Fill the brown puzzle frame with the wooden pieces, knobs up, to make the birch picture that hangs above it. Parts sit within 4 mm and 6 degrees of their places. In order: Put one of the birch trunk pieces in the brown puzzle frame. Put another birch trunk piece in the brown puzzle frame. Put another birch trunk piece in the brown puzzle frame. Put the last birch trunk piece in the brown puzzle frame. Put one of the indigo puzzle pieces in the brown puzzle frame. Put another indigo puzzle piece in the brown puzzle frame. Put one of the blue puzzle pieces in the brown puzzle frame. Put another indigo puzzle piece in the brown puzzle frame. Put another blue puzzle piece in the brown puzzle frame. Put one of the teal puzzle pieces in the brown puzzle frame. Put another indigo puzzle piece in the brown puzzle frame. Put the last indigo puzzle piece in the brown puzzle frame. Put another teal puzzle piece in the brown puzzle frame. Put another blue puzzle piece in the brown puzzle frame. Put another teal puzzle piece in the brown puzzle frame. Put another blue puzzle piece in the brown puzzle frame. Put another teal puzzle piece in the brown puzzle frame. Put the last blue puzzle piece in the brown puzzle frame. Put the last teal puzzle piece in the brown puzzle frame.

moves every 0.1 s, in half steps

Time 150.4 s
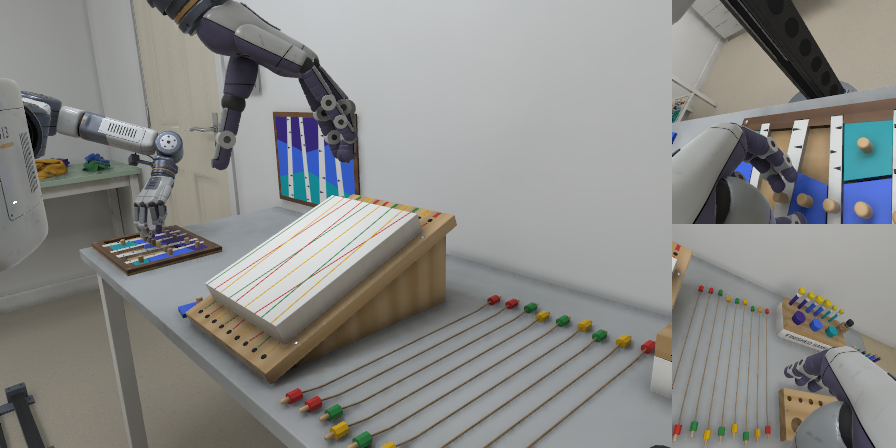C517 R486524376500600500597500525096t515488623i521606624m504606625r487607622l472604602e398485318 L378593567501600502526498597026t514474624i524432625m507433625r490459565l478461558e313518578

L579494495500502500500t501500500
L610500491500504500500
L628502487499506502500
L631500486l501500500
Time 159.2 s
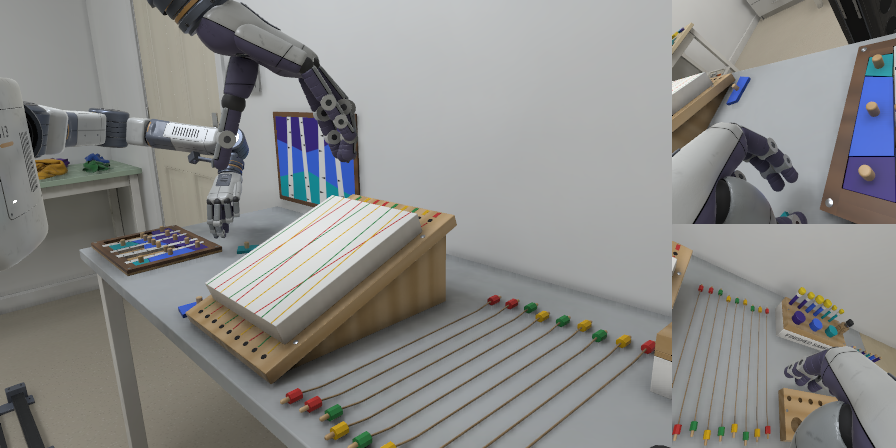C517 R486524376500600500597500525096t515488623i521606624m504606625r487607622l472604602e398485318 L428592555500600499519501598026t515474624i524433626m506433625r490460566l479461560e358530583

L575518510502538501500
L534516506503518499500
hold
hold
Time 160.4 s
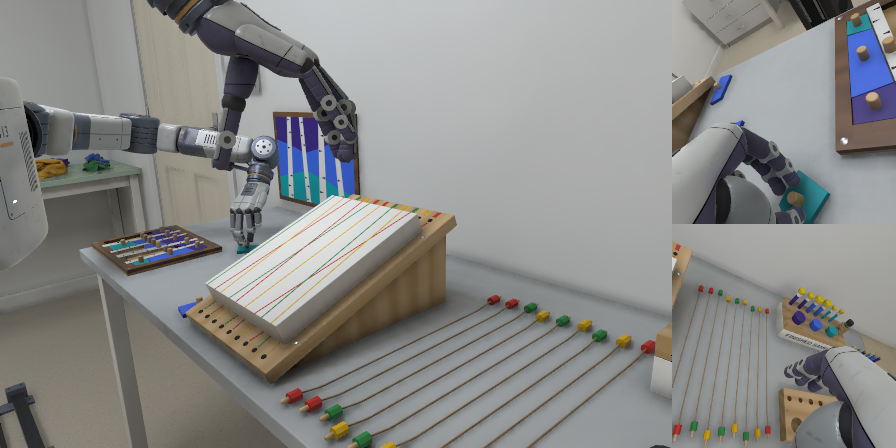C517 R486524376500600500597500525096t515488623i521606624m504606625r487607622l472604602e398485318 L439599556500600500536500593015t515468625i524439626m506437625r490460566l479461560e373534580

L498514499t500498500i500502500m500501500r500500499l500500499
Lm500502500r500501500l501500500
Lm500501500r500500499l500500499
Lm500502500r500500501l501500500
hold
Lt500495500i500506500m500505500l500500501
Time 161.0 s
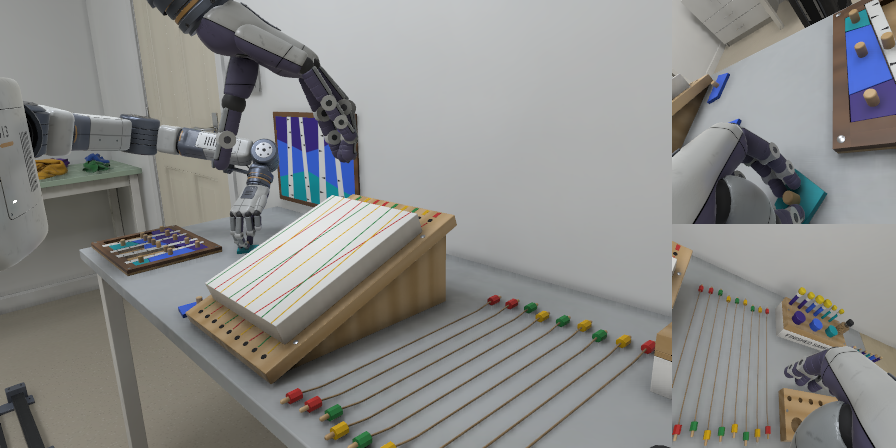C517 R486524376500600500597500525096t515488623i521606624m504606625r487607622l472604602e398485318 L438601556500600500536500593012t515467625i524440626m506439625r490460566l479461559e373534579

hold
Lt500495500i500506500m500505500
Lt500498500m500501500
Lt500497499i499501499r500500498l501500499
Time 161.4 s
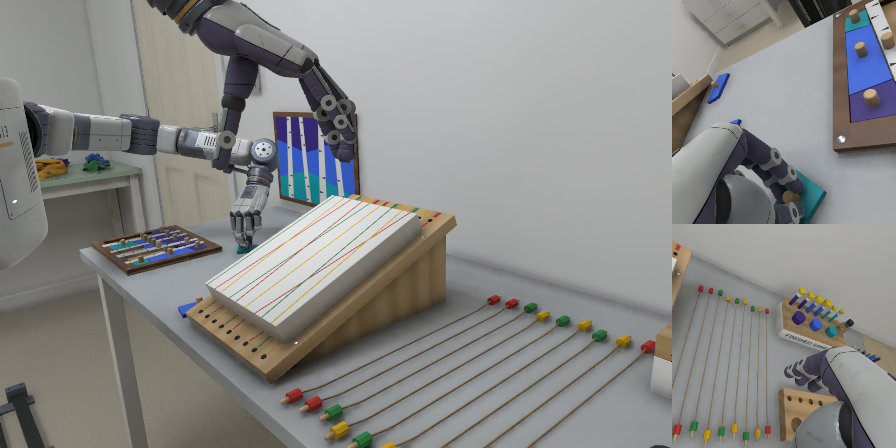C517 R486524376500600500597500525096t515488623i521606624m504606625r487607622l472604602e398485318 L438600556500600500536500593005t515464625i525445626m507443626r490460567l478461560e373534579

Ll501500498
L500488500m500501499r500500498
L500466500r500500498
L500452500
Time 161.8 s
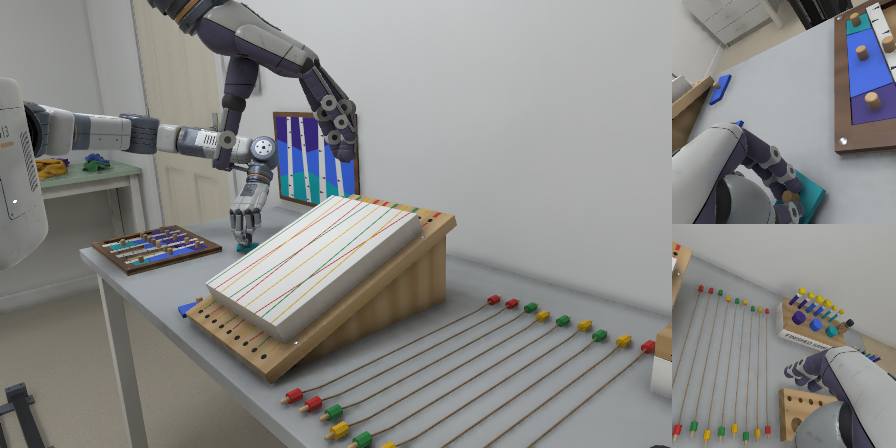C517 R486524376500600500597500525096t515488623i521606624m504606625r487607622l472604602e398485318 L438598556500600500536500593005t515463625i524444626m506442625r490460564l479461558e372533580

L500452500
L500468500
hold
hold
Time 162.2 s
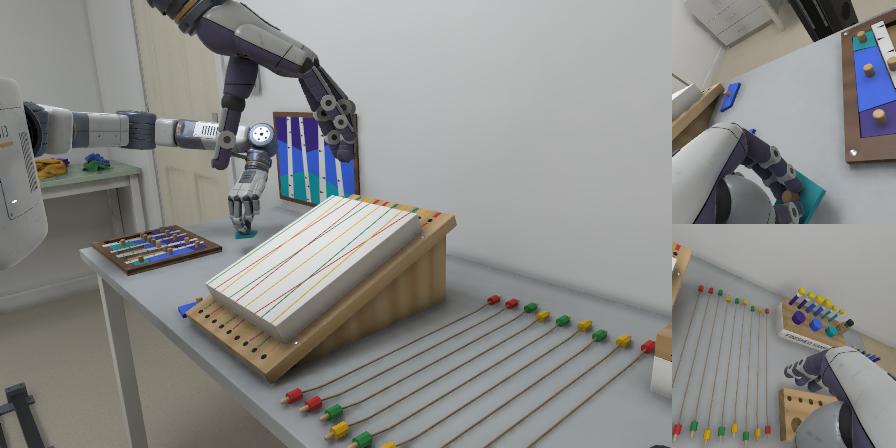C517 R486524376500600500597500525096t515488623i521606624m504606625r487607622l472604602e398485318 L438591556500600500536500593005t515463625i524444626m507442625r490460564l479461558e372531580

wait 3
L501500498
hold
L501500498
hold
hold
L480500497500496500500
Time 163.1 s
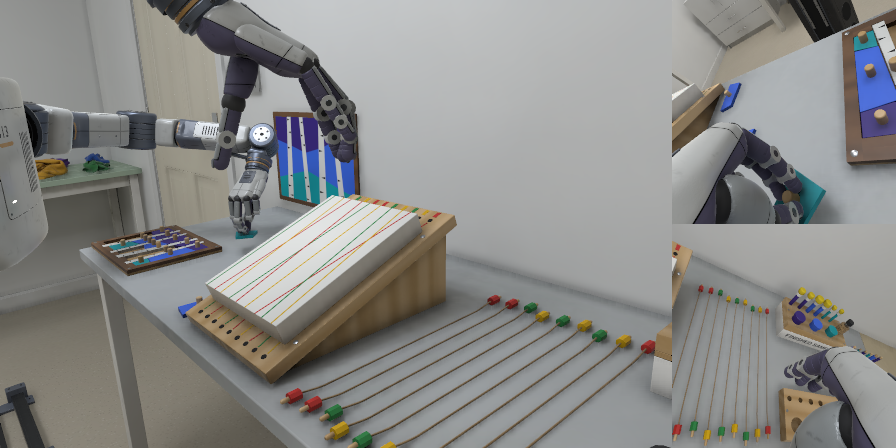C517 R486524376500600500597500525096t515488623i521606624m504606625r487607622l472604602e398485318 L438591556500600500536500593005t515463625i524444626m507442625r490460564l479461558e372532580

L456500492500490500500
L416500486500480500500e403482522
L383500481501472498500e365474521
L361500477501468498500
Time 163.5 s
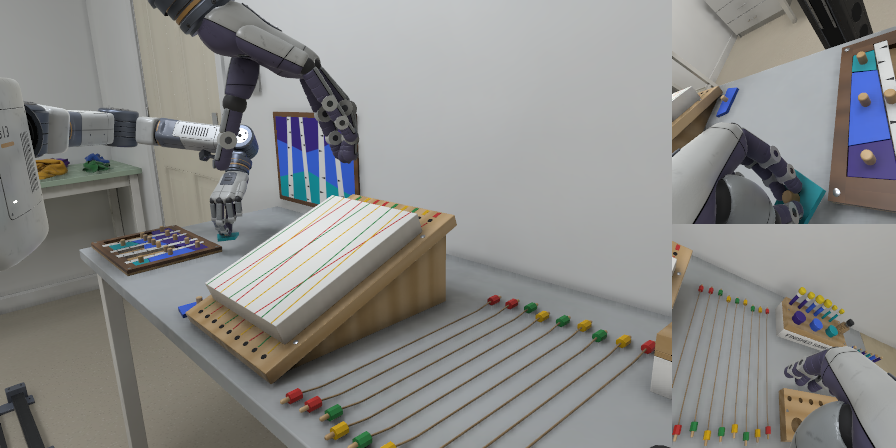C517 R486524376500600500597500525096t515488623i521606624m504606625r487607622l472604602e398485318 L424591554501600500524500597005t515463625i524444626m507442625r490460564l479461558e355529584

L358498476498466499500
L358500476498466499500
L360500476498466499500
L360500476498468499500e341452446
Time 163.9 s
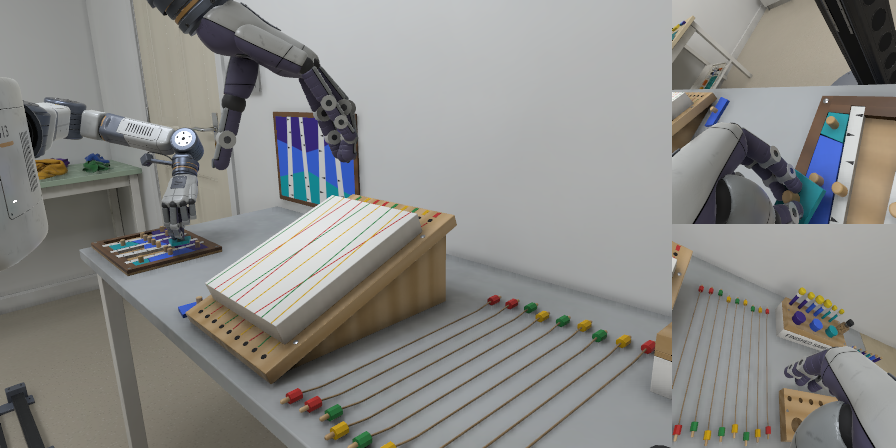C517 R486524376500600500597500525096t515488623i521606624m504606625r487607622l472604602e398485318 L396591549502600500501500600005t515463625i524444626m507442625r490460564l479461558e322521581

L366500477498468499500e351452431
L397504479498476499500e387462437
L430508487500484500500e430472453
L468508495499492502500e468488478
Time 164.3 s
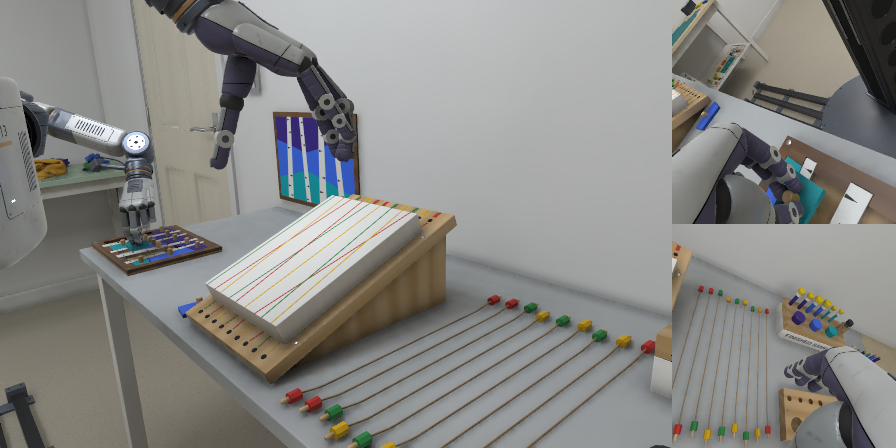C517 R485524376500600500597500525096t515488623i521606624m504606625r487607622l472604602e398485318 L375592545503600500484500599005t515463625i524444626m507442625r490460564l479461558e299513569

hold
hold
hold
hold
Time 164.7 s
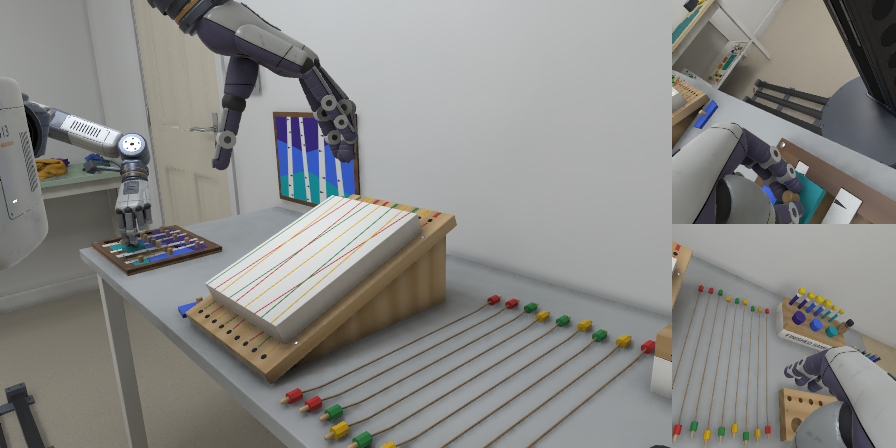C517 R486524376500600500597500525096t515488623i521606624m504606625r487607622l472604602e398485318 L373592545502600500483500598005t515463625i524444626m507442625r490460564l479461558e298513568

L501514503507500498500
L501526503513502498500
L502524501511502500500
L501514498
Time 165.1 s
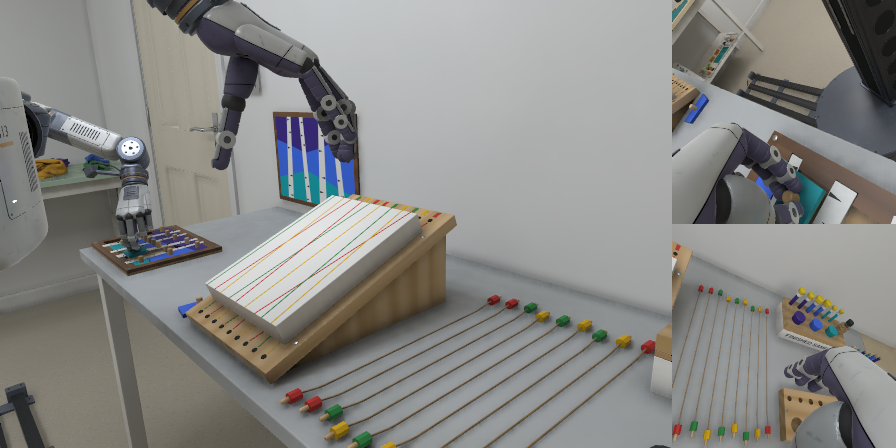C517 R486524376500600500597500525096t515488623i521606624m504606625r487607622l472604602e398485318 L374596546502600506484495598005t515463625i524444626m507442625r490460564l479461558e299512569

L499508496
L498506495498500499500
L499506497494500500500
L501508504489500500500
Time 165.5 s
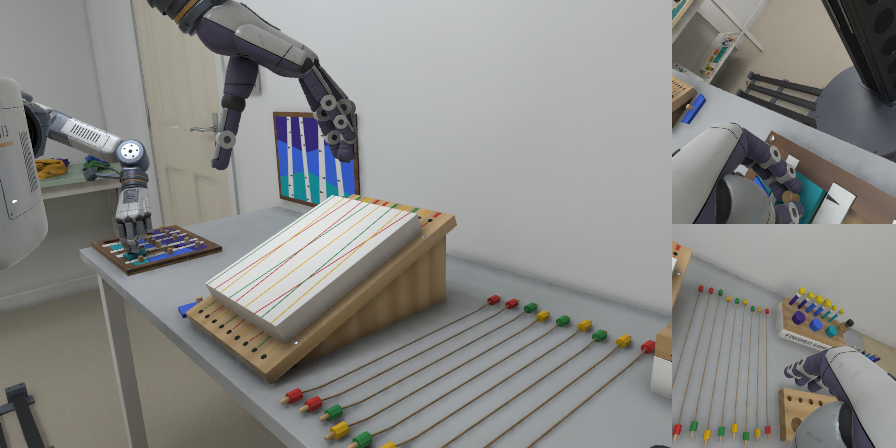C517 R486524376500600500597500525096t515488623i521606624m504606625r487607622l472604602e398485318 L373597545502600505483496599005t515463625i524444626m507442625r490460564l479461558e300512570

L502510507487500502500
L502510505489500502500
L501508503
hold
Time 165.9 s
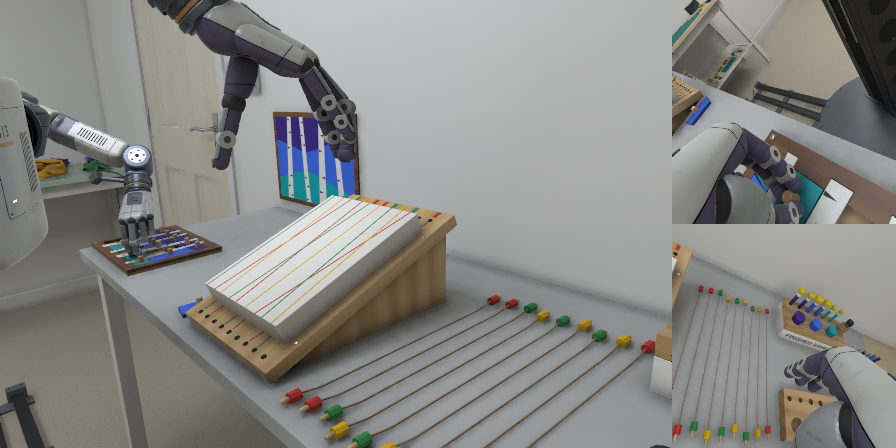C517 R486524376500600500597500525096t515488623i521606624m504606625r487607622l472604602e398485318 L374599546501600497483503599005t515463625i524444626m507442625r490460564l479461558e302514571

hold
Lt500498500
Lt500499500i500501500m500501500
Lt500501500i500499500m500499500
L500496500t500504500i500496500m500496500
L500478500t500506500i500494500m500494500
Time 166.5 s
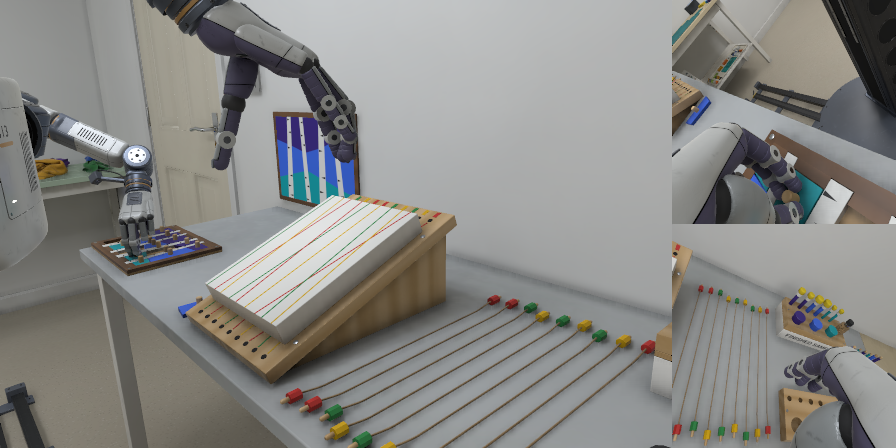C517 R486524376500600500597500525096t515488623i521606624m504606625r487607622l472604602e398485318 L374599546501600498483503599008t515465625i524443626m507441625r490460564l479461558e301514571

L501460498t500511500i500488500m500489500r500500501l500500501
L510462484500508500500t500508500i500491500m500493500r500500502
L528480465500520500500i500495500
L554494434502536501500l500500501
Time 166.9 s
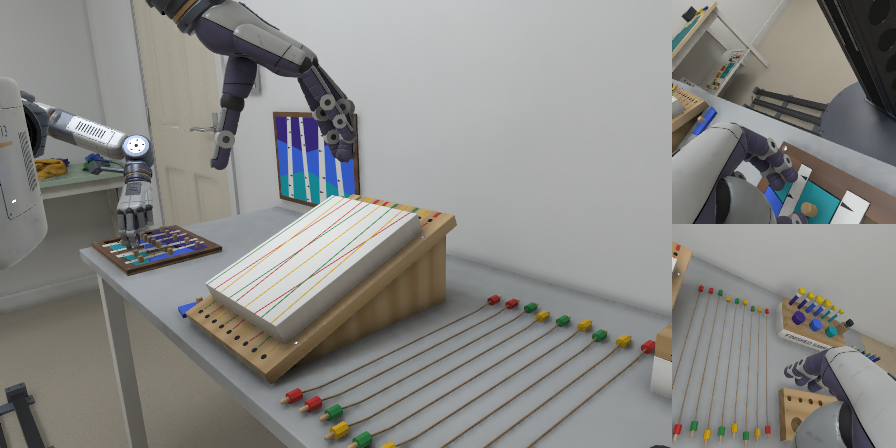C517 R485524376500600500597500525096t515488623i521606624m504606625r487607622l472604602e398485318 L376593542501600498489503599027t515474625i524433626m507432625r490460565l479461559e302514571

L576500408504550501500m500501500
L587500391504560499500
L588500387504560499500
L585500388505560498500t500499500
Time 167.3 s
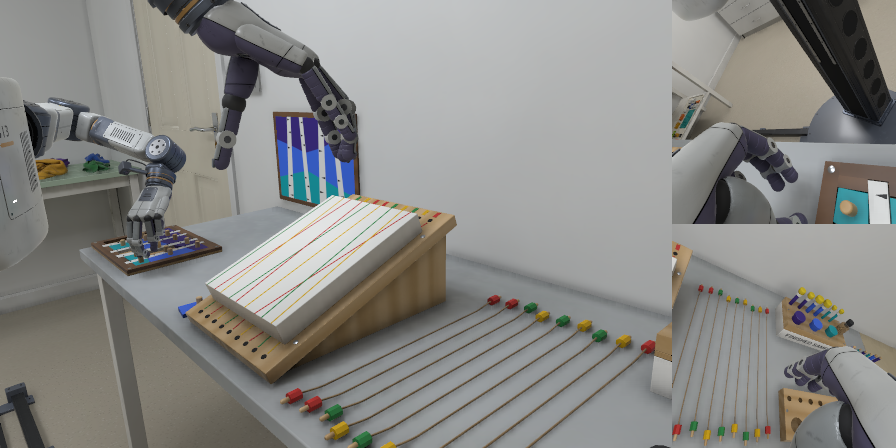C517 R486524376500600500597500525096t515488623i521606624m504606625r487607622l472604602e398485318 L391593523500600500526500597027t515474625i524433626m507433625r490460566l479461559e333524583

L587500389505560498500e717554500
L587500389505560498500
L587498389503560497500
L585498388503560497500
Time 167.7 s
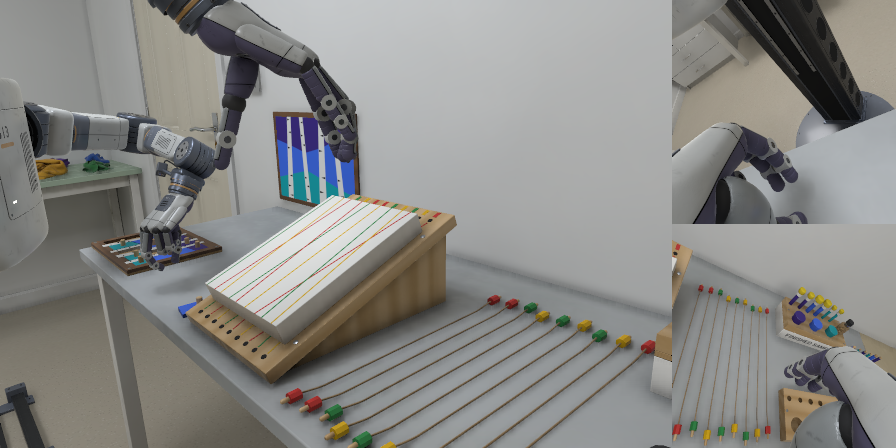C517 R486524376500600500597500525096t515488623i521606624m504606625r487607622l472604602e398485318 L408593501503600503563496578026t515473625i524433626m507433625r490460566l479461559e375534579

L583500388503562497500e681522400
L583500388502562494500e665510381
L582500392502558494500e639502376
L563508414501546496500e598506395
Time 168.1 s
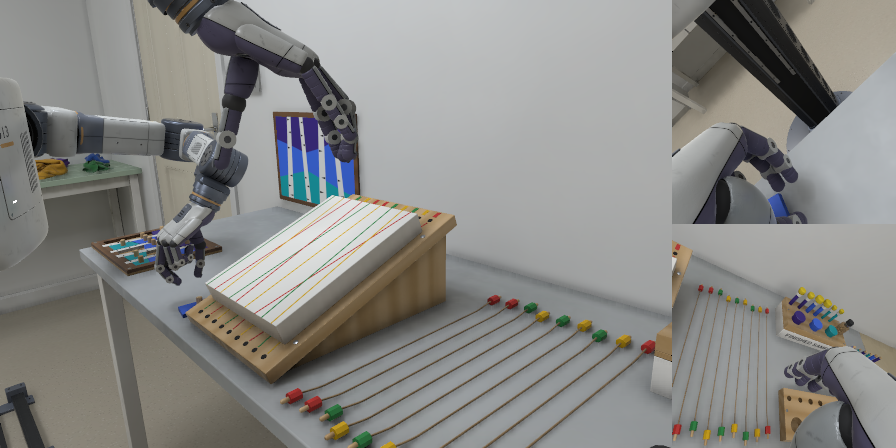C517 R486524376500600500597500525096t515488623i521606624m504606625r487607622l472604602e398485318 L425593479506600503589493545026t515473625i524433626m507433625r490460566l479461559e408537556

L542514443501530496500e558506428
L518512475501514498500
L507504492
hold
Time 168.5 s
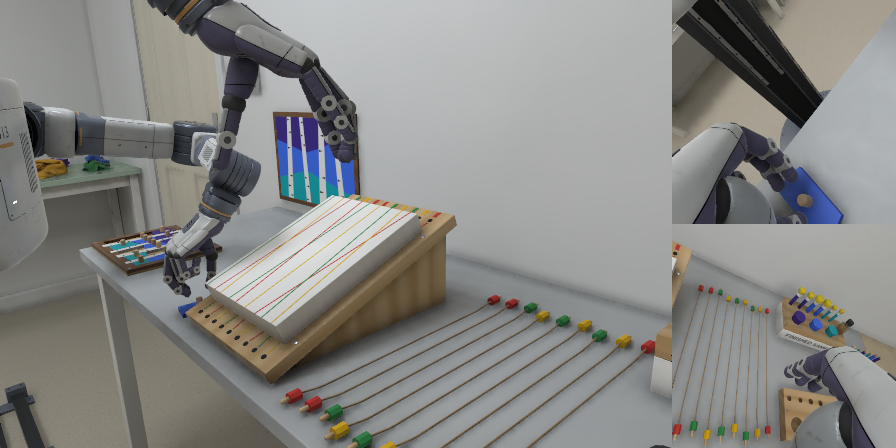C517 R486524376500600500597500525096t515488623i521606624m504606625r487607622l472604602e398485318 L431595472508600503594492533026t515473625i524433626m507433625r490460566l479461559e416538546

hold
hold
L499514502t500494500i500506500m500505500
L499528502
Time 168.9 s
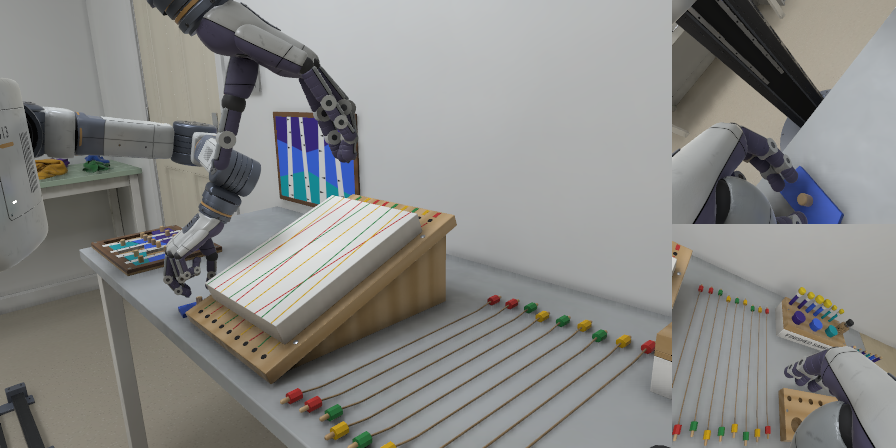C517 R486524376500600500597500525096t515488623i521606624m504606625r487607622l472604602e398485318 L431595472508600503594491533024t515473625i524434626m507434625r490460566l479461559e416538546

L499532502t500494500i500506500m500505500
L500524500t500497499i500502499m500501499
L500512500t500497499i500502500m500501500r500500499l500500499
Lt500499500m500502500r500500501l501500500
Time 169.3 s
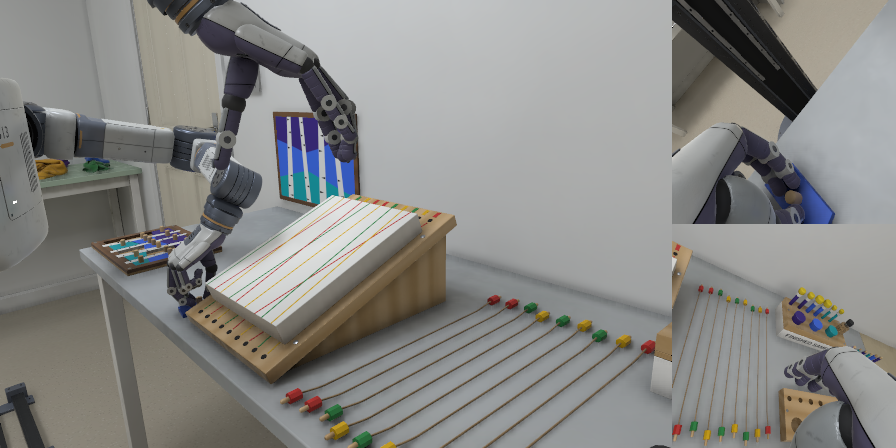C517 R486524376500600500597500525096t515488623i521606624m504606625r487607622l472604602e398485318 L431600472508600503594491533013t515466624i524439625m507438625r490460566l479461559e416541546

hold
L500500500t500501500m500501500r500500501l500500501
hold
Lt500495500i500506500m500505500
Lt500495500m500505500
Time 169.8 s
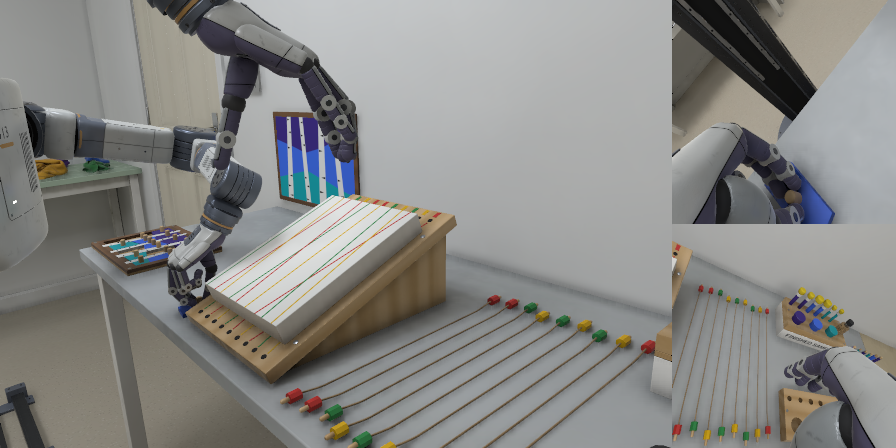C517 R486524376500600500597500525096t515488623i521606624m504606625r487607622l472604602e398485318 L431600472508600503594491533008t515465625i524442626m507442625r490460566l478461560e416541546

Li500506499m500505500
Lt500501500i499501499m500505500
Li499501499m500505500
Lt500496499i499503499m500500499r500500499l501500499
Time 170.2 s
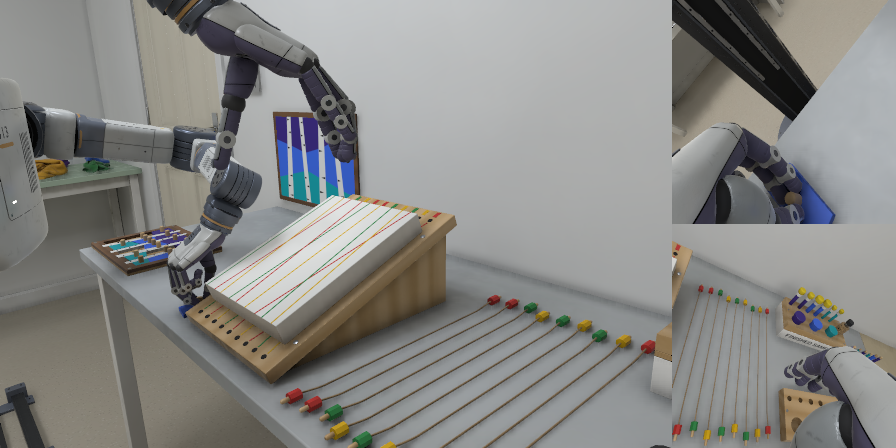C517 R486524376500600500597500525096t515488623i521606624m504606625r487607622l472604602e398485318 L431600472508600503594491533006t515466625i524444626m507447626r490460566l478461560e416541546

L500488500m500499499
L500468500r500500498l500499498
L500454500
L500456500
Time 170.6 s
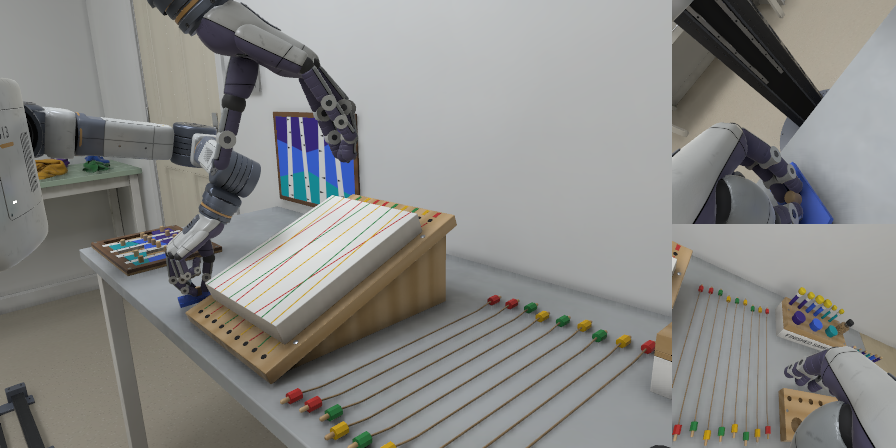C517 R486524376500600500597500525096t515488623i521606624m504606625r487607622l472604602e398485318 L431594472508600503594491533005t514464625i524444626m507444625r490460564l478460558e416539546

L498468499
L500484500
hold
hold
hold
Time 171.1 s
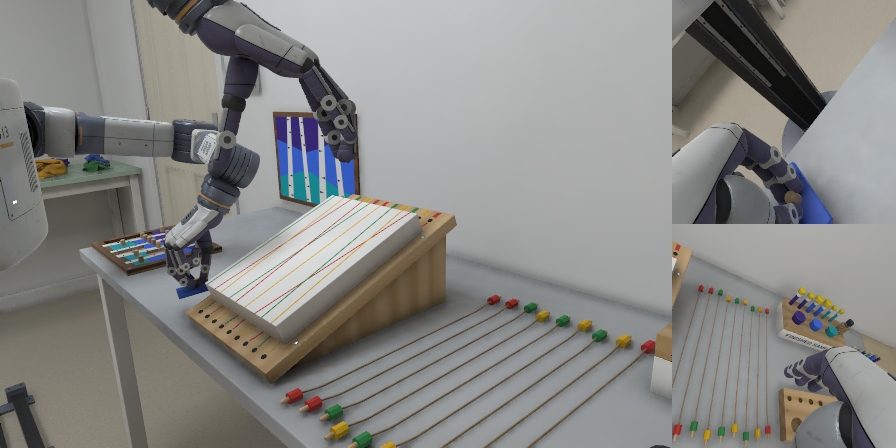C517 R486524376500600500597500525096t515488623i521606624m504606625r487607622l472604602e398485318 L431591472508600503594491533005t514464625i524444626m507444625r490460564l478460558e416537547

L494500517500490500500e485492522
L487500540500474500500
L476500578500448500500
L465500607499426502500
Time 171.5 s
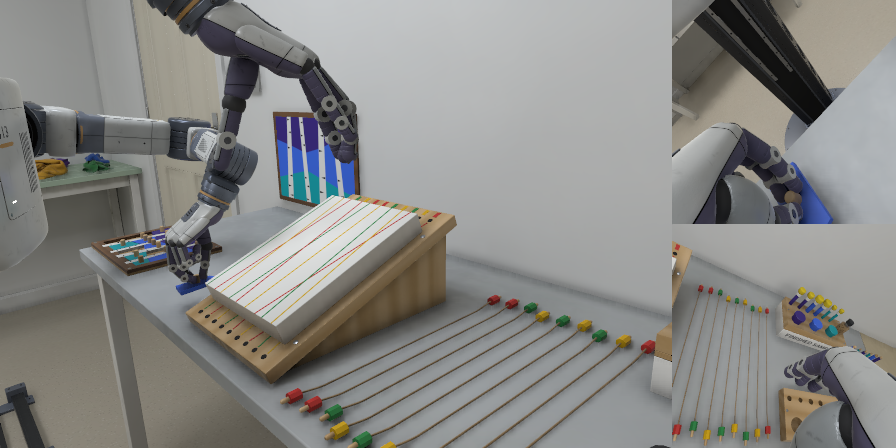C517 R486524376500600500597500525096t515488623i521606624m504606625r487607622l472604602e398485318 L429591479508600505587491548005t514464625i524444626m507444625r490460564l478460558e409536556

L457500625499414502500t502496499r500499499e348490625
L452500625499412502500e329478612
L450500620500412500500
L449500618500414500500
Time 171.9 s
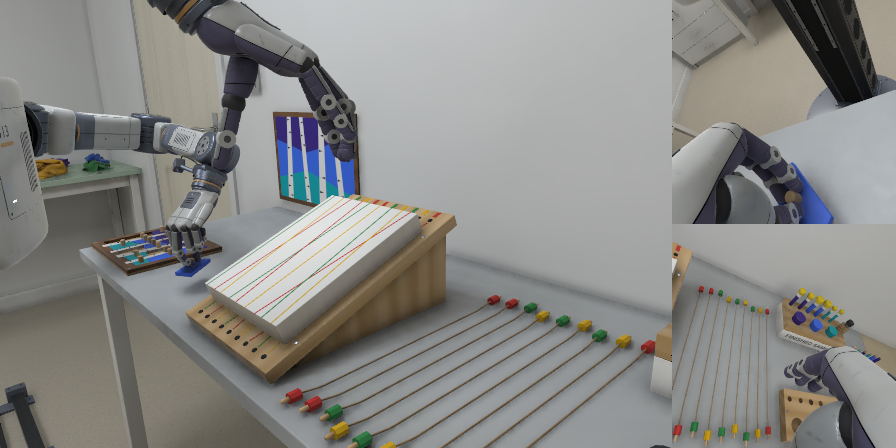C517 R486524376500600500597500525096t515488623i521606624m504606625r487607622l472604602e398485318 L420591504503600507545492589005t515464625i524444626m507444625r490459563l478460558e377533578

L445500616499414502500
L440500619499412502500
L438500618499412502500
L435500615500412500500
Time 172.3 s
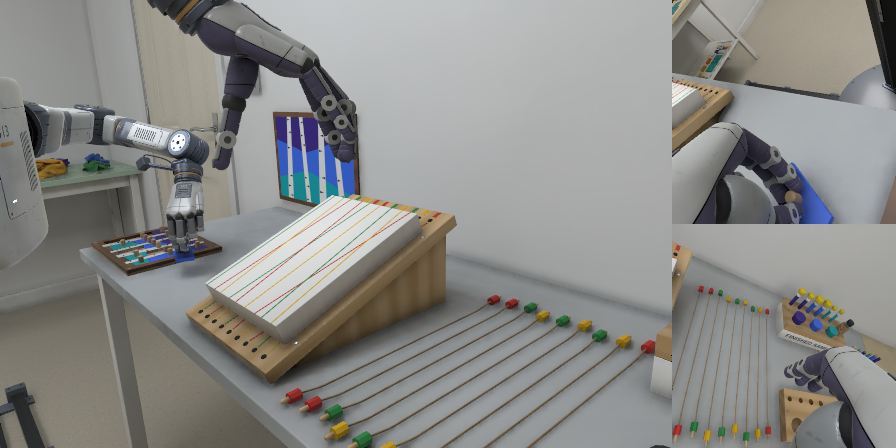C517 R486524376500600500597500525096t515488623i521606624m504606625r487607622l472604602e398485318 L408591527498600507486493599005t515464625i524444626m507444625r490459563l478460558e338526584

L432500609500414500500e327450460
L429500608500414500500e338454443
L427498607500414500500
L423500606500414500500
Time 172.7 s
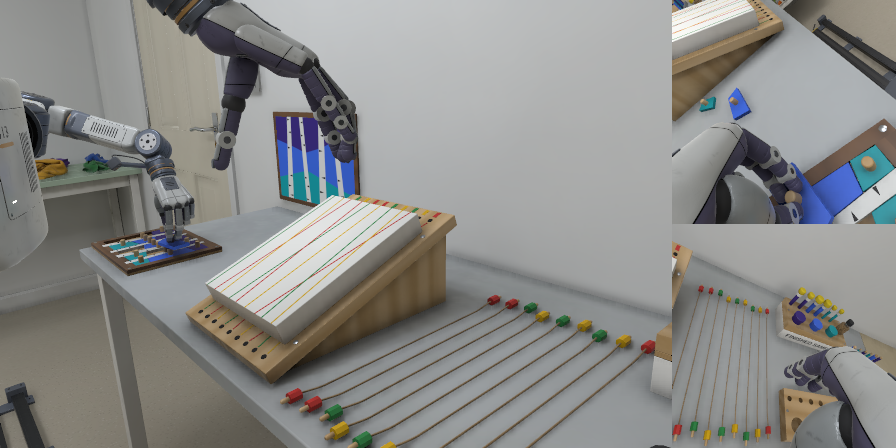C517 R486524376500600500597500525096t515488623i521606624m504606625r487607622l472604602e398485318 L395591548495600504433494574005t515464625i524444626m507444625r490459563l478460558e306516574

L419500605500412500500
L418500602500414500500
L414500601500414500500
L411500598500414500500
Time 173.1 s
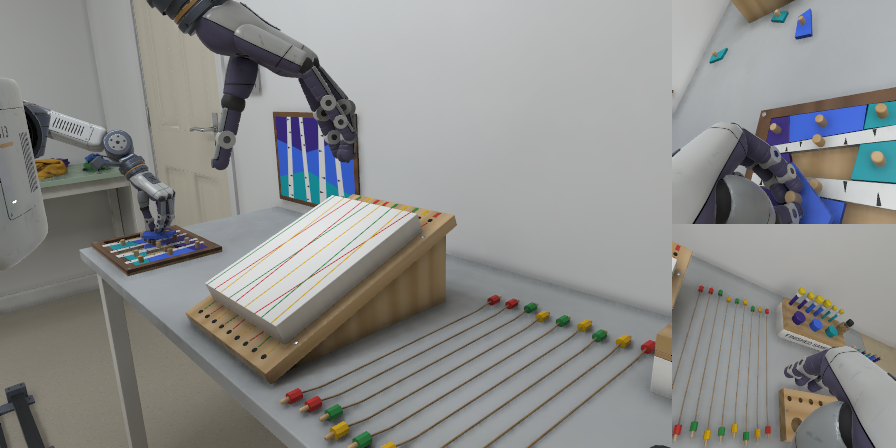C517 R486524376500600500597500525096t515488623i521606624m504606625r487607622l472604602e398485318 L378591569494600499403494523005t515464625i524444626m507444625r490459563l478460558e287508558

L406500595500412500500
L408500590501416498500
L425504571501434498500
L451508546500456500500
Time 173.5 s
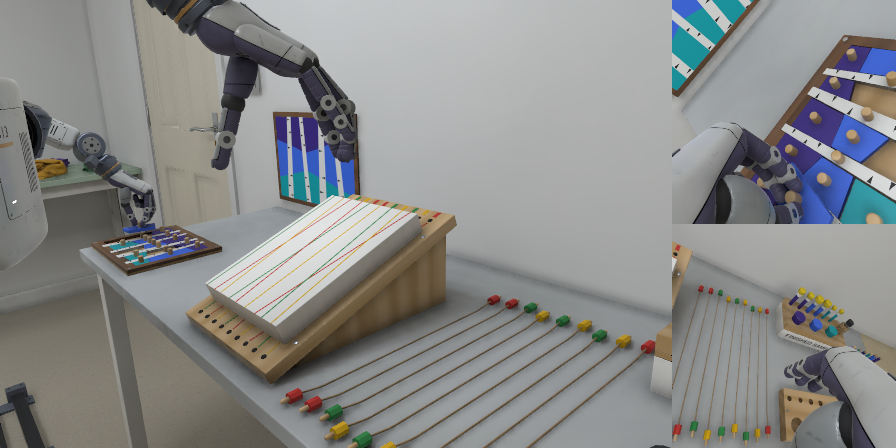C517 R486524376500600500597500525096t515488623i521606624m504606625r487607622l472604602e398485318 L361591586497600496405495469005t515464625i524444626m507444625r490459563l478460558e280499547

L477506523500478500500e500488494
Le499500497
L500500500502500501500
hold
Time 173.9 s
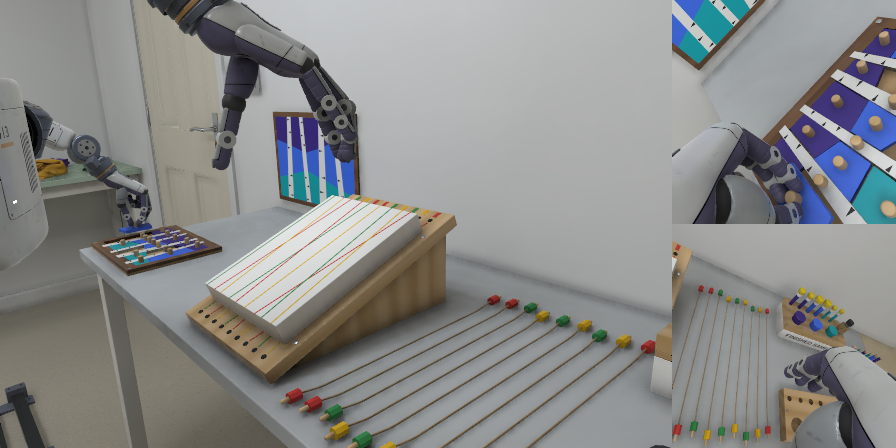C517 R486524376500600500597500525096t515488623i521606624m504606625r487607622l472604602e398485318 L358592589497600495409495459005t515464625i524444626m507444625r490459563l478460558e280497546

hold
hold
hold
hold
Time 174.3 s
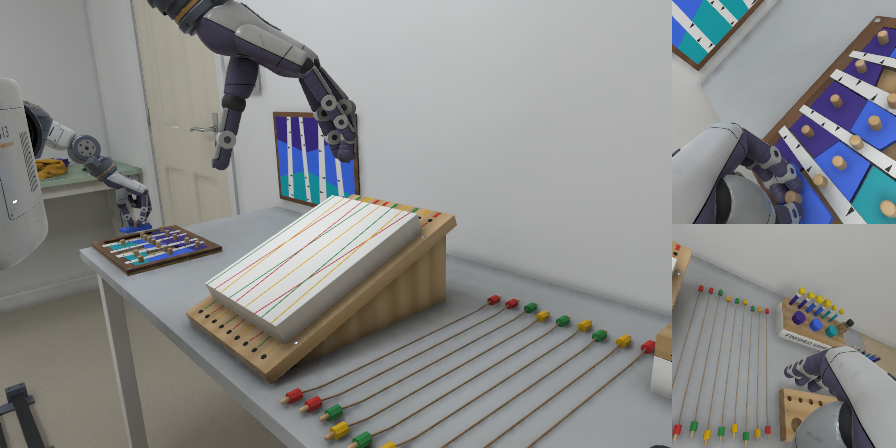C517 R486524376500600500597500525096t515488623i521606624m504606625r487607622l472604602e398485318 L358592589497600496409495460005t515464625i524444626m507444625r490459563l478460558e280497546

L500514500504504508500
L500526500507506515500
L503528499506506513500
L504516499
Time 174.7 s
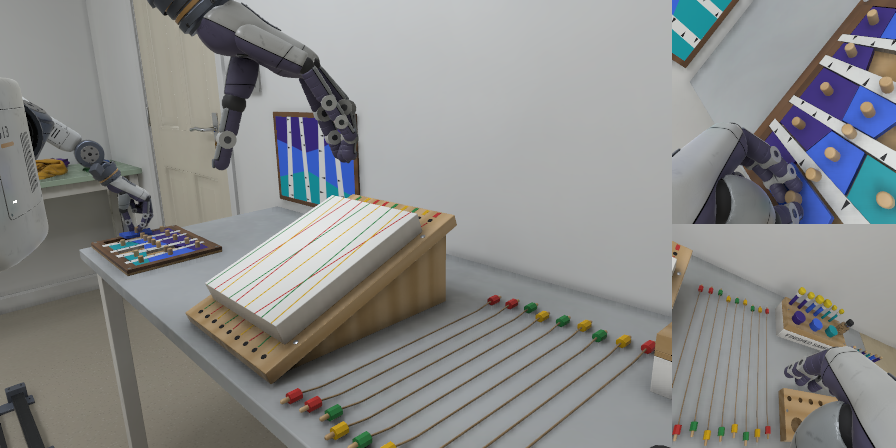C517 R486524376500600500597500525096t515488623i521606624m504606625r487607622l472604602e398485318 L359596589490599499408490462005t515464625i524444626m507444625r490459563l478460558e286492551

L504508501
L503504499499500497500
L500506500496500492500
L497508501495500490500
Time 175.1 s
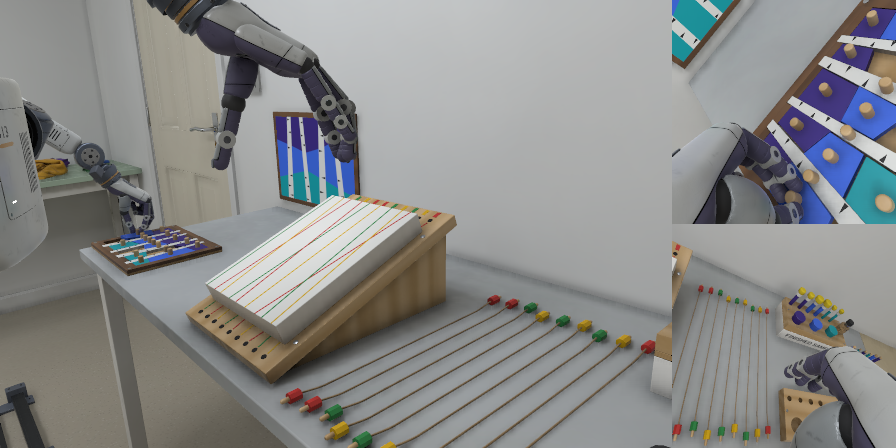C517 R486524376500600500597500525096t515488623i521606624m504606625r487607622l472604602e398485318 L359598589493600498408492463005t515464625i524444626m507444625r490459563l478460558e286494552

L495510502495500490500
L495510502495500492500
L497506501498500495500
hold
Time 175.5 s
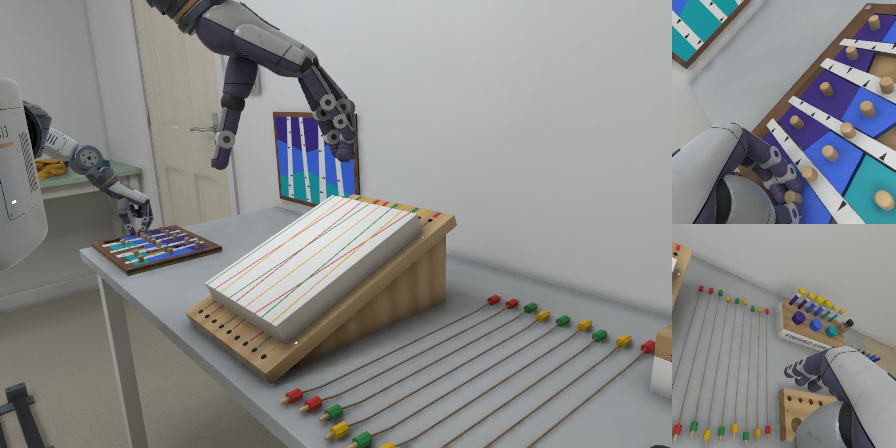C517 R486524376500600500597500525096t515488623i521606624m504606625r487607622l472604602e398485318 L358599589498600496407496463005t515464625i524444626m507445625r490459563l478460558e281501549

hold
L500504500t500497500i500502500
Lt500499500i500501500
L500502500t500501500i500499500m500499500
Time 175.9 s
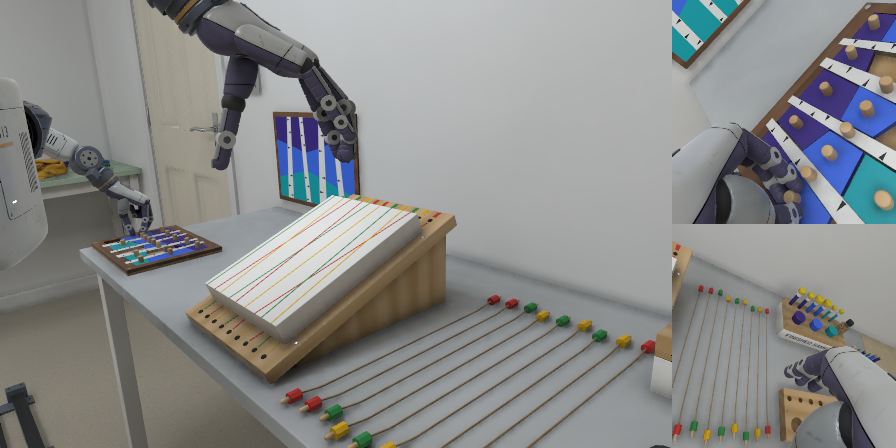C517 R486524376500600500597500525096t515488623i521606624m504606625r487607622l472604602e398485318 L358599589497600496407496463005t515465625i525444626m507445625r490459563l478460558e281501549

L500494500t500503500i500496500m500496500
L500476500t500505500i500494500m500494500
L502458501t500510499i499488499m500488500r500500501l500500501
L518464496500498500500t500507499i499491499m500491500r500500502
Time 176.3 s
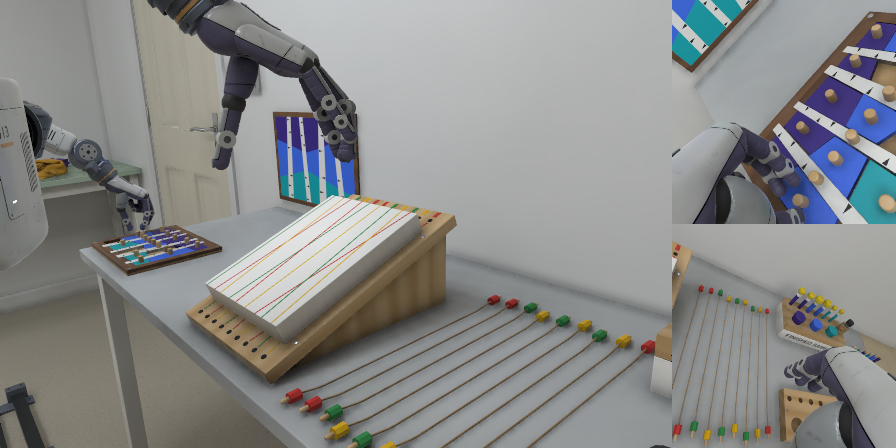C517 R486524376500600500597500525096t515488623i521606624m504606625r487607622l472604602e398485318 L359594589497600496407496463021t515471625i524436626m507436625r490459564l478460558e280500547

L539480491500494500500
L558494487500492500500i500499500
L566500482500490500500r500501501l501501501e563454549
L568502478501490498500e537500539
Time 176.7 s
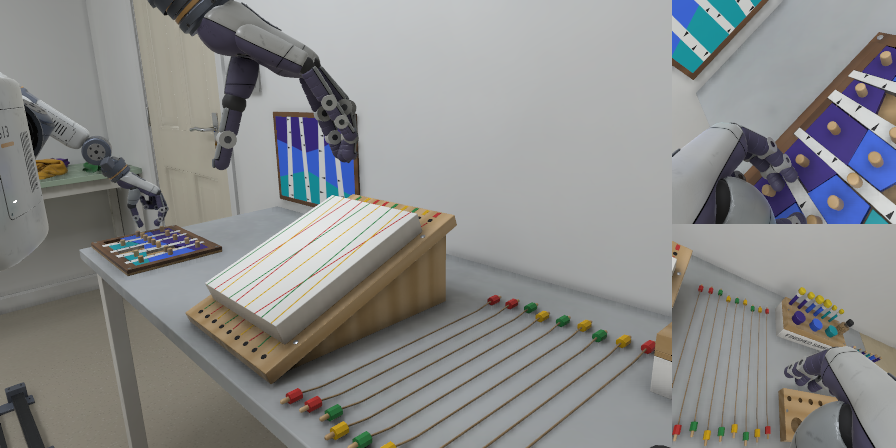C517 R486524376500600500597500525096t515488623i521606624m504606625r487607622l472604602e398485318 L370593586497600496410495458027t515474624i524433625m507432625r490460566l479461559e290491554

L570502479501488498500
L589500477501484498500
L617500472501480498500
L638500467503478499500
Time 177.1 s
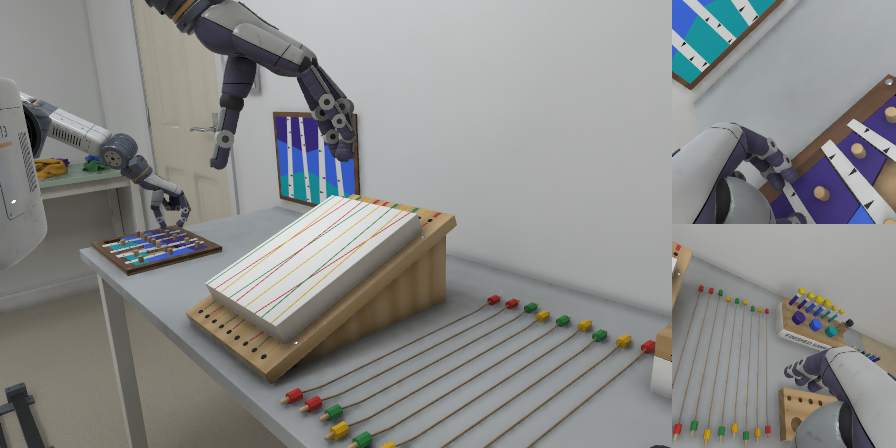C517 R485524376500600500597500525096t515488623i521606624m504606625r487607622l472604602e398485318 L389593581499600496415497448027t515474624i524433625m507432625r490460566l479461560e293504563

L645498465503478499500
L643498463503476499500
L642498462503476499500
L640500461502476501500
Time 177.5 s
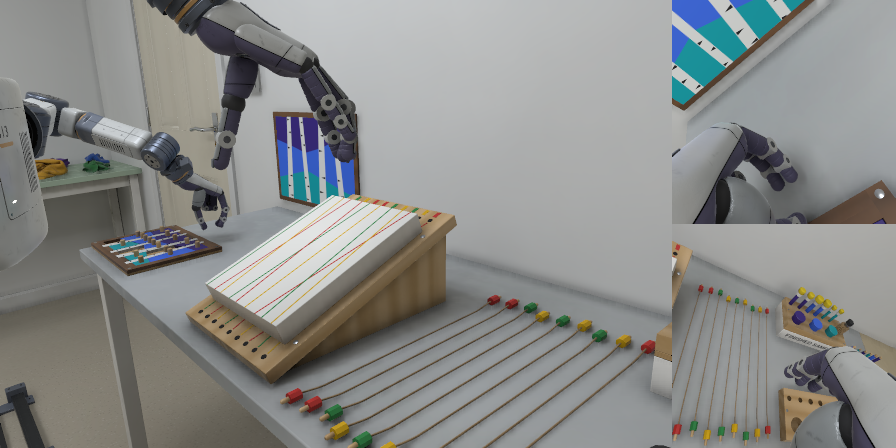C517 R486524376500600500597500525096t515488623i521606624m504606625r487607622l472604602e398485318 L417593573500600497424498435027t515474624i524433625m507432625r490460566l479461560e317519579

L642500462500478500500
L642500462502478501500
L642500462503478499500
L640500460503478499500e666540488
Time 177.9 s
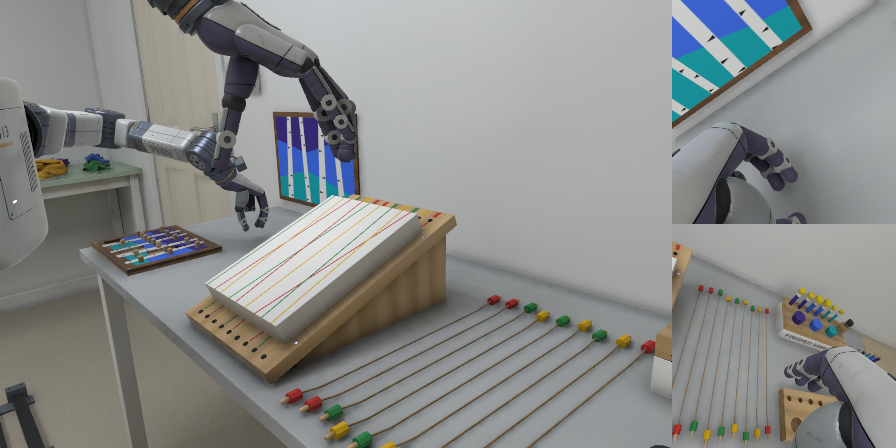C517 R486524376500600500597500525096t515488623i521606624m504606625r487607622l472604602e398485318 L445593566500600498435498424027t515474624i524433625m507432625r490460566l479461560e349530584

L640500460502478501500e663532472
L640502461502478501500e658526458
L640500461503478499500e650520444
L640500461503478499500e644512431
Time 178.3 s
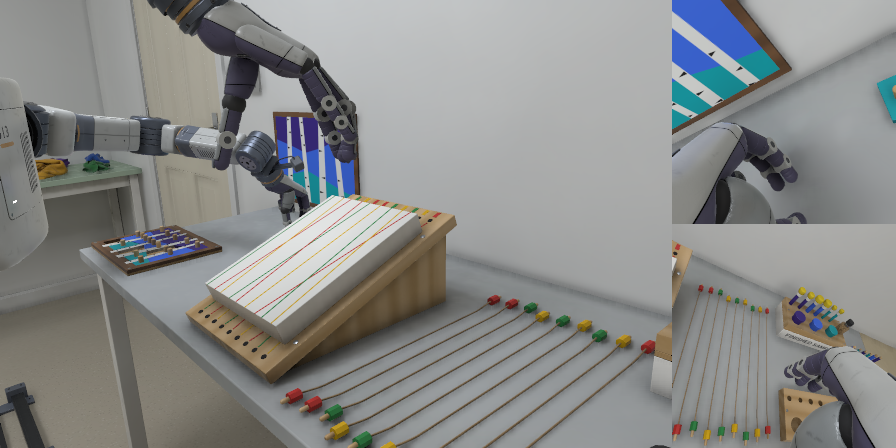C517 R486524376500600500597500525096t515488623i521606624m504606625r487607622l472604602e398485318 L473593558500600499447499415027t515474624i524433625m507432625r490460566l479461560e381535576

L640498460503478499500
L640500461502478501500
L637502463503478499500
L613508469503484499500
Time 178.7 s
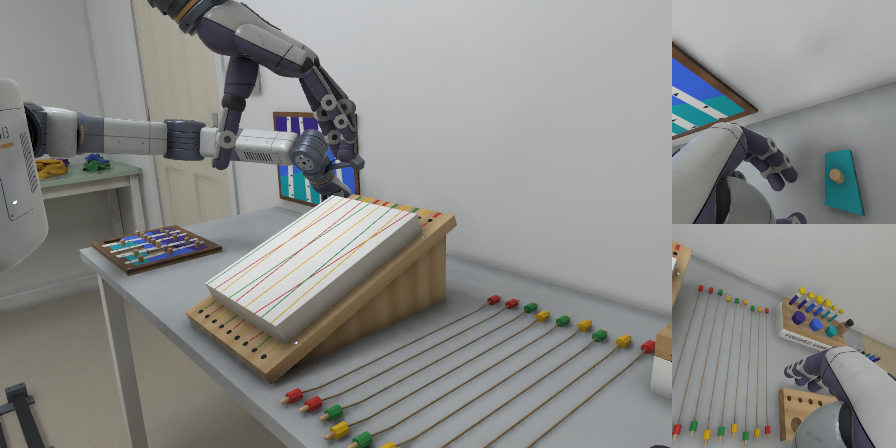C517 R486524376500600500597500525096t515488623i521606624m504606625r487607622l472604602e398485318 L500593550499600499461499408027t515474624i524433625m507432625r490460566l479461560e408537557

L578516477503490499500
L541514492501494498500
hold
hold
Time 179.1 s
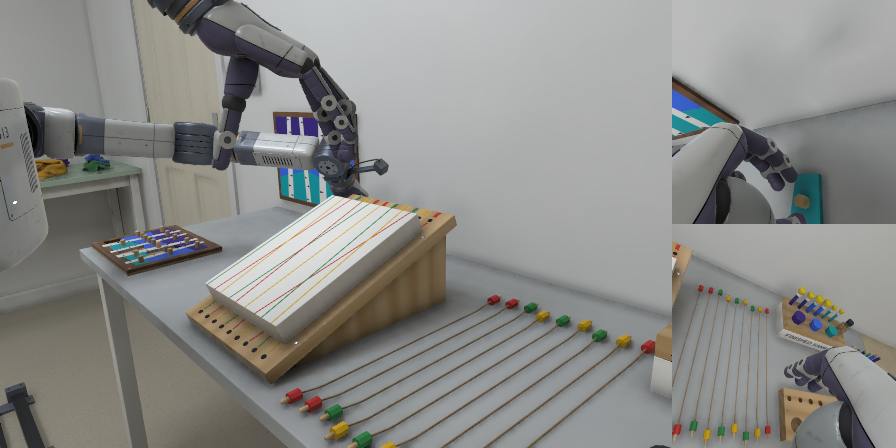C517 R486524376500600500597500525096t515488623i521606624m504606625r487607622l472604602e398485318 L507595548500600500464500407027t515474624i524433625m507432625r490460566l479461560e417538544

hold
hold
L500514500t500497500i500503500m500503500
L500528500t500496500i500505500m500504500
